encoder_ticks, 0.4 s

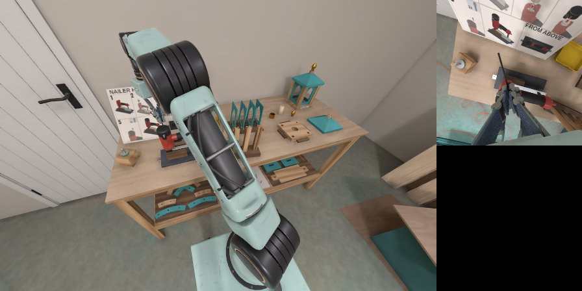R joints -27 38 -14 60 9 83 164, 592 201 224, 0 0 -100, 52 -86 0, 3. Torso joints 279. Base. Camera -4 111 616, 66 -20 -72, -30 -96 0
1738,2482,1885,2734,2149,2988,3908,3,279,0,0,2048

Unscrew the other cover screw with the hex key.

1806,2471,2020,2746,2065,2977,3356,0,280,0,0,2048
